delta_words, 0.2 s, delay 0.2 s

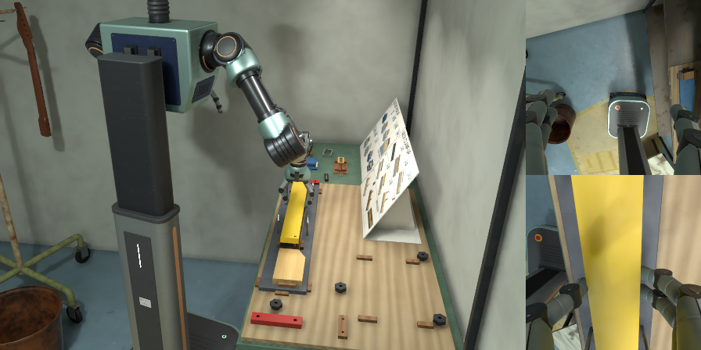R 119 846 1581, 0 100 0, 99 1 -15, 52, tips 0 -34 145, 12 34 147, -12 34 147. L -258 659 2112, 0 100 0, 91 0 -41, 126, tips 0 75 145, 12 -74 147, -12 -74 147. Base. Camera 936, 0 42 91, 100 0 0

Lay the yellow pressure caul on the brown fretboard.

R down 6 close 15t500531490i500475493m500475493 L right 0 tipaway 0 B500500500
